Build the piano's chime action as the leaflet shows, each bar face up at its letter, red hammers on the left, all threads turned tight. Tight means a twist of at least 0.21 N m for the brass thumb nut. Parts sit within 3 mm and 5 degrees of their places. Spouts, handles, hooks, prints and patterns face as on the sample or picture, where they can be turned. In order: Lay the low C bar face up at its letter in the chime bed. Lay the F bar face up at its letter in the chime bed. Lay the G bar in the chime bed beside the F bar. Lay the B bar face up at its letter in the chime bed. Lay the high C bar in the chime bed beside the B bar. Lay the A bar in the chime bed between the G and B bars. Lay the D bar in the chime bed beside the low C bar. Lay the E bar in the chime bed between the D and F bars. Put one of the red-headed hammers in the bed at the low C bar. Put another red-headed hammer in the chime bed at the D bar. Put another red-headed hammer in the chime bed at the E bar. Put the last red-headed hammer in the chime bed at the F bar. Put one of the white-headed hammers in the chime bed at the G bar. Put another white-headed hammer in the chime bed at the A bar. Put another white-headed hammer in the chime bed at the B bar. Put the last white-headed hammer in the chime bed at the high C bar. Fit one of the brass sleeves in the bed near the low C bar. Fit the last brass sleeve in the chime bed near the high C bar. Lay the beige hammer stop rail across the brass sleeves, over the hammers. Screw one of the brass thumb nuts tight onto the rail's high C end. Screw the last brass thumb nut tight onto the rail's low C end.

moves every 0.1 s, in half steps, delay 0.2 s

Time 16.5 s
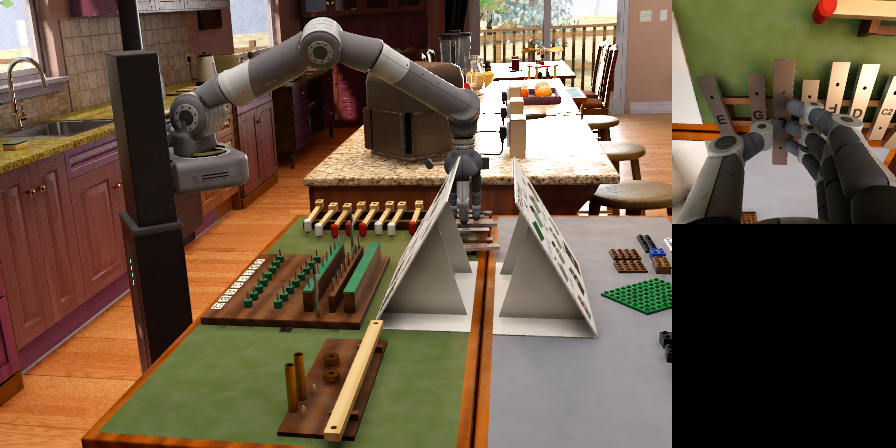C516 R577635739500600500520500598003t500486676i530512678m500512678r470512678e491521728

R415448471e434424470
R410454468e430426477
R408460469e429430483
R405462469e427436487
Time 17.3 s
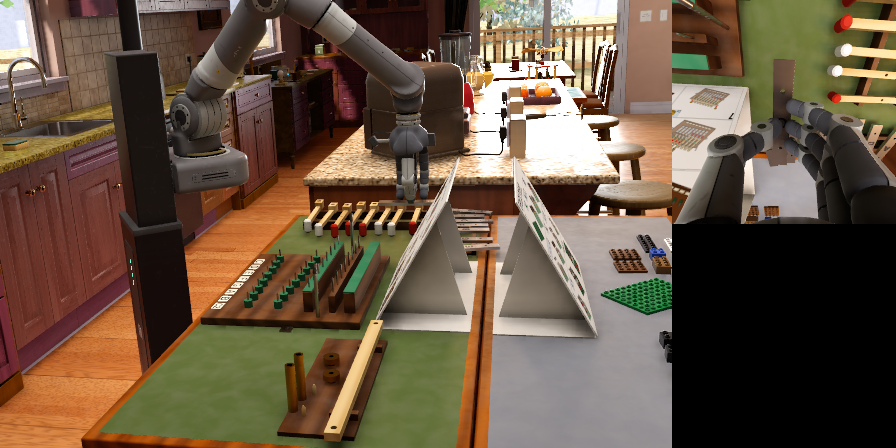C516 R540616727501600500520500598003t500486676i530512678m500512678r470512678e462490719

R402476466
R401478467
R401480467
R401484467
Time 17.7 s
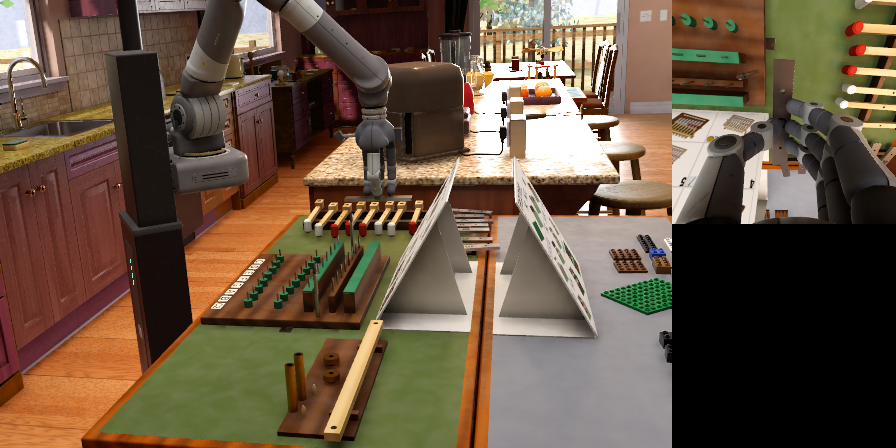C516 R516610718501600500520500598003t500486676i530512678m500512678r470512678e441476723

R402488466
R402492466
R401500467
R401512467
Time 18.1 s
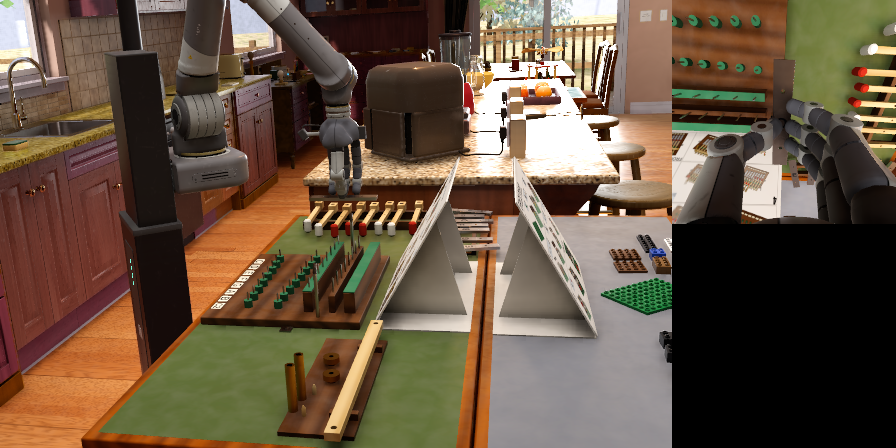C516 R497607712501600500520500598003t500486676i530512678m500512678r470512678e429470729

R408526469
R425550474
R445570480
R468574487e525520431
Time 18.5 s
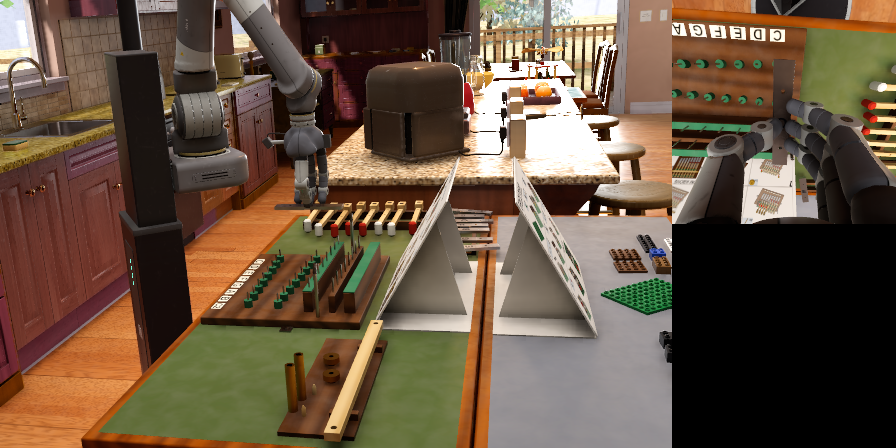C516 R476612705501600500520500598003t500486676i530512678m500512678r470512678e420467736

R487570495e534526432
R496558500e537524447
R501544503e534520464
R502528501
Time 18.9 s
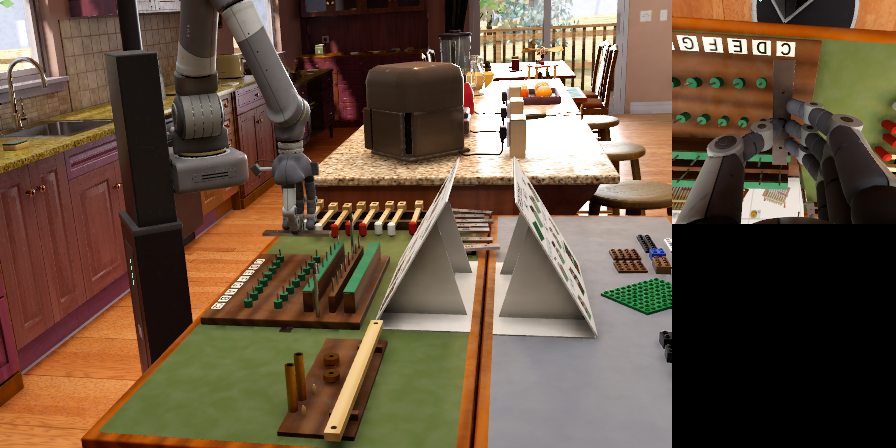C516 R470628703500600501520499598003t500486676i530512678m500512678r470512678e424471723

R500516500
R500506500
R500502500
hold
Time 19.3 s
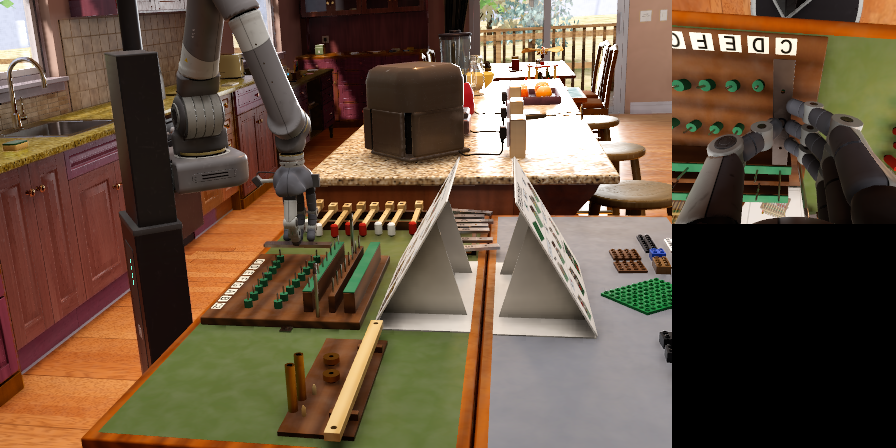C516 R470633703500600500520500598003t500486676i530512678m500512678r470512678e430475717

hold
hold
R499504502
R498510503
R498516503
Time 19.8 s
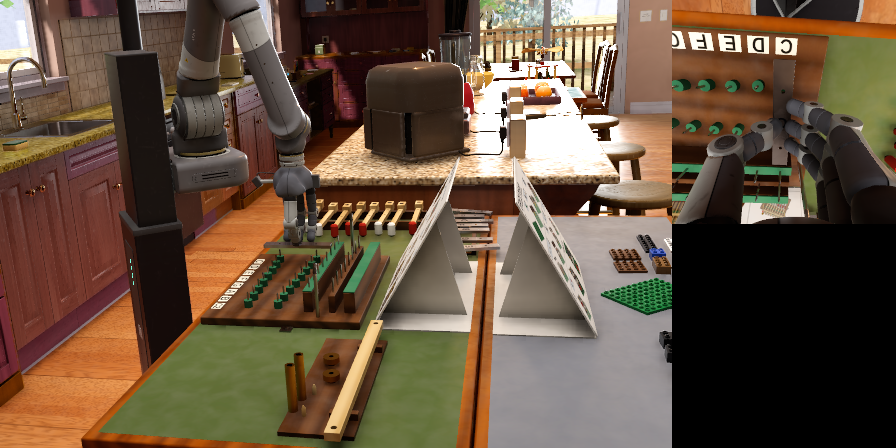C516 R470634703500600500520500598003t500486676i530512678m500512678r470512678e430475717

R499518502
R500516500
R500516500
R500514500
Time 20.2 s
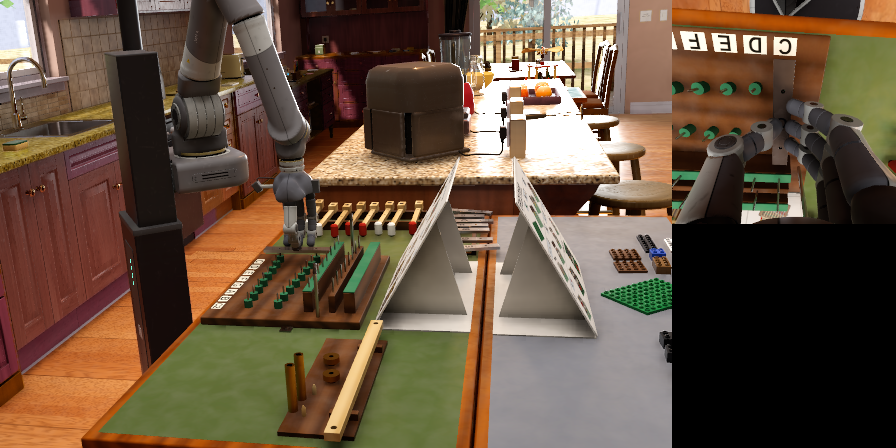C516 R470638703500600500520500598003t500486676i530512678m500512678r470512678e434477714

R500508500
R500504500
hold
hold
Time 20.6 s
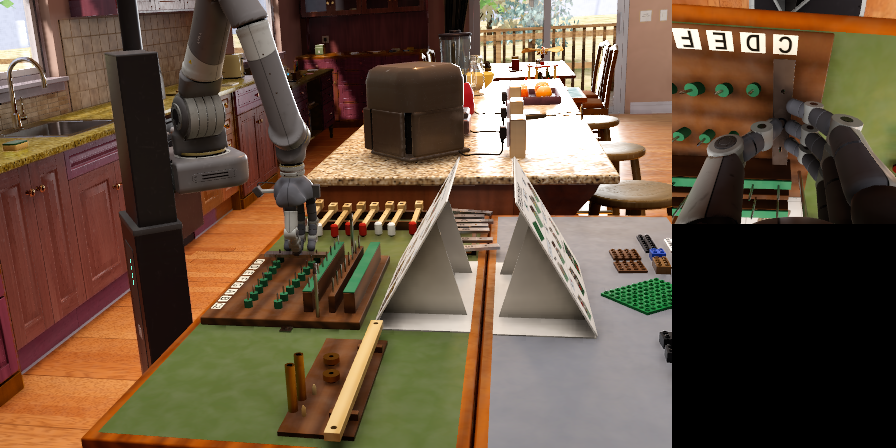C516 R470640703500600500520500598003t500486676i530512678m500512678r470512678e436478713

Rt500512494i500494497m500495497r500495497
Rt500502497i500502499m500502499r500502499
Rt500491500i500511500m500511500r500511500
Rt500486500i500512500m500512500r500512500
Rt500486501i500511500m500511500r500511500
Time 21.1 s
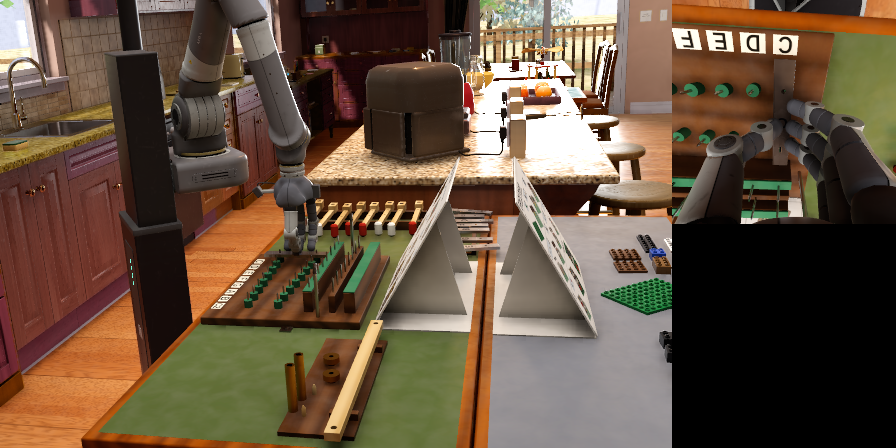C516 R470640703500600500520500598004t500486675i530513678m500513678r470513678e437478713

Rt500492500i500506500m500506500r500506500
Rt500497500
hold
hold
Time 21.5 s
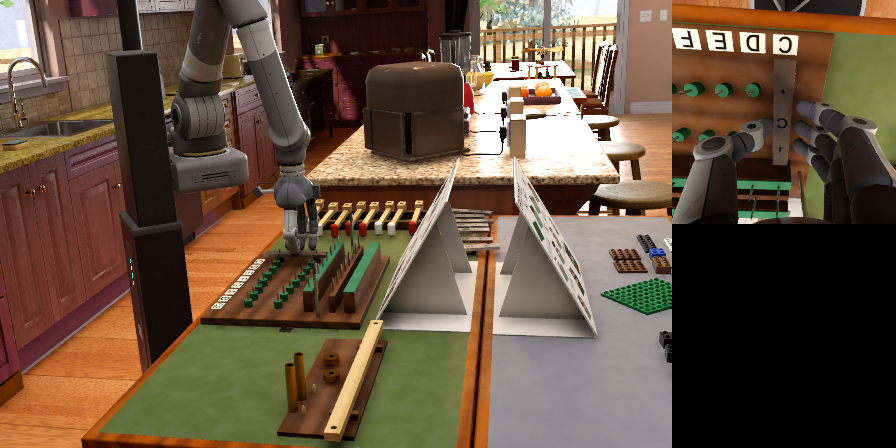C516 R470640703500600500520500598030t500472676i530525678m500525678r470525678e437478713

R500498500
R501492503
R505484507
R517474523
R535468547
R551470568500498500500
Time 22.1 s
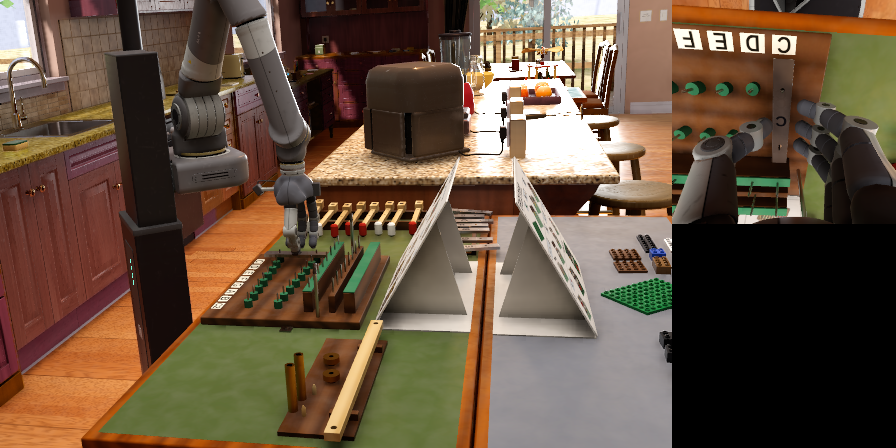C516 R470638704500600500520500598030t500472676i530525678m500525678r470525678e435477715

R562474577
R569480578
R573484578
R579488576500498500500
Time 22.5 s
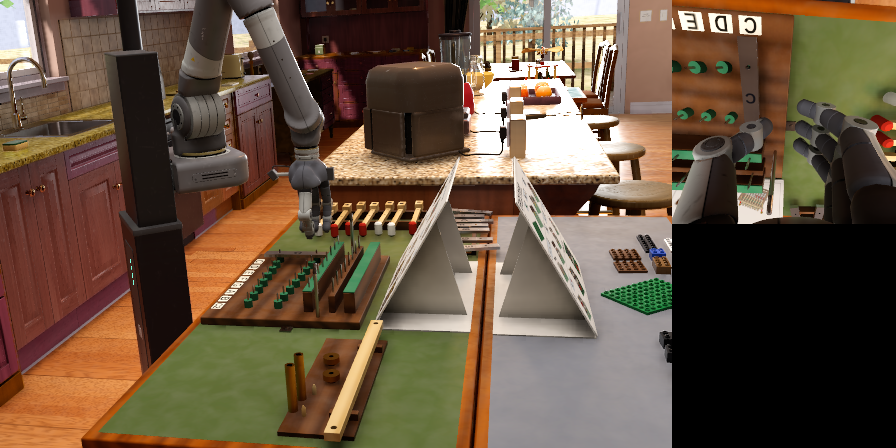C516 R480632717500600500520500598030t500472676i530525678m500525678r470525678e436474724

R581490573
R583492568
R588494564
R591496558503498499500
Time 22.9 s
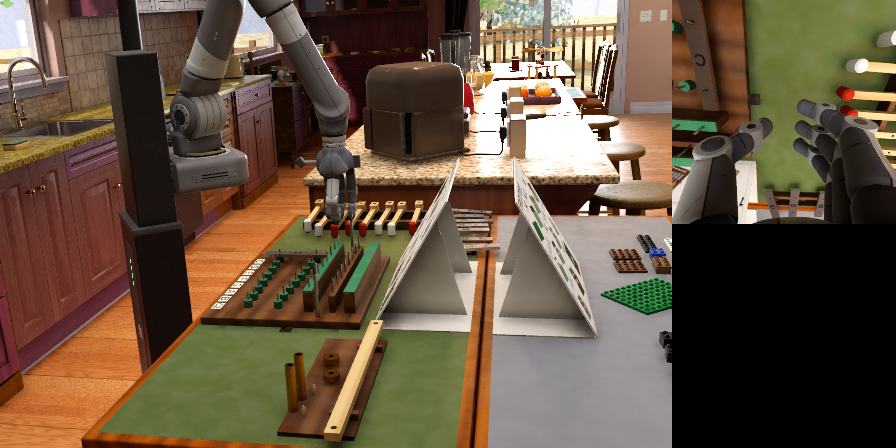C516 R497629734500600499519501598030t500472676i530525678m500525678r470525678e445476730

R593496555
R596496550501498498500e555534504
R598498546
R599500540
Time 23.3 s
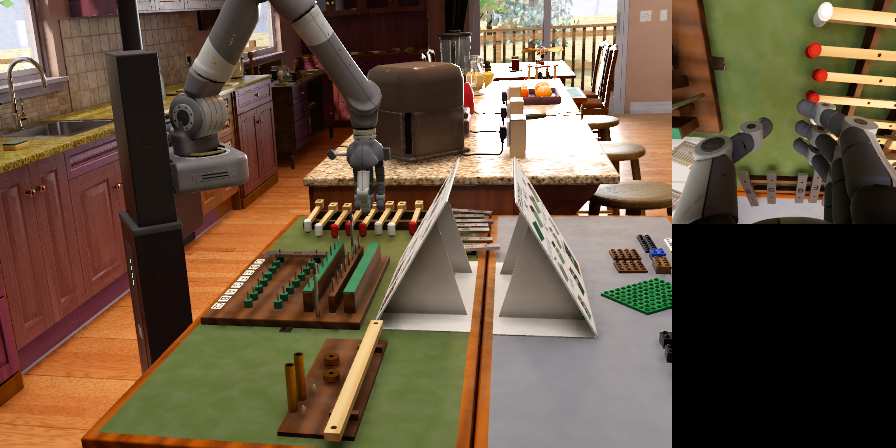C516 R517627747499600500518500598030t500472676i530525678m500525678r470525678e457481732

R602502535
R604502531
R604504527499498497500
R603506521
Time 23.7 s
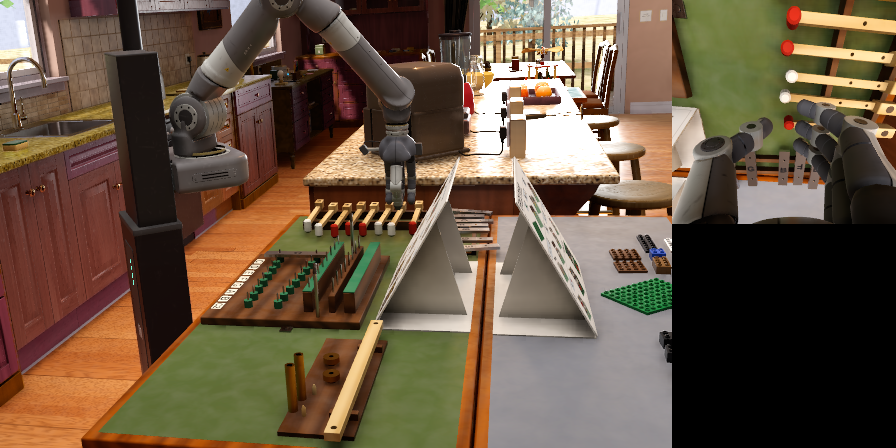C516 R542627757499600500517500598030t500472676i530525678m500525678r470525678e474494735

R599510517501498498500
R586512510
R570512505
R549510502
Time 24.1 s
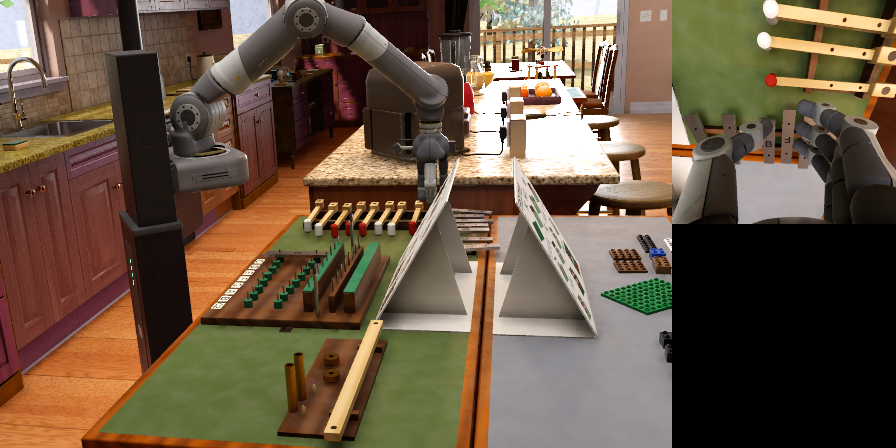C516 R564629761499600500516500599030t500472676i530525678m500525678r470525678e486508738

R529512502
R513510501
hold
hold
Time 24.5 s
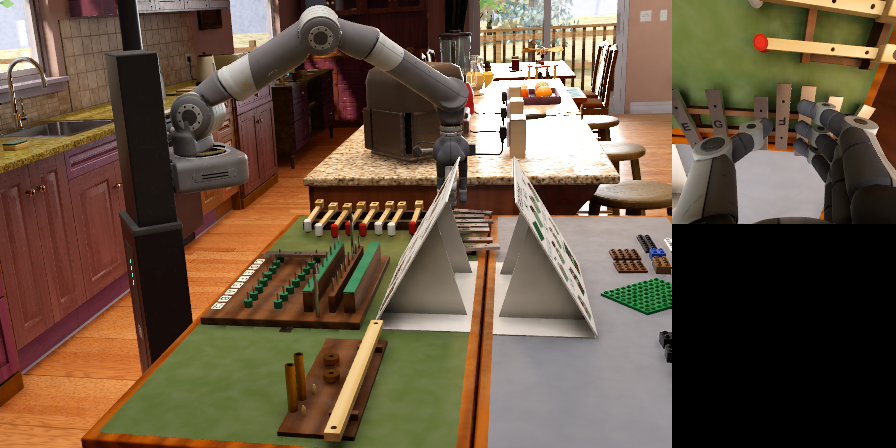C516 R574632762500600500516500599030t500472676i530525678m500525678r470525678e491515740

hold
hold
hold
R507510499t500508500i500492500m500492500r500492500
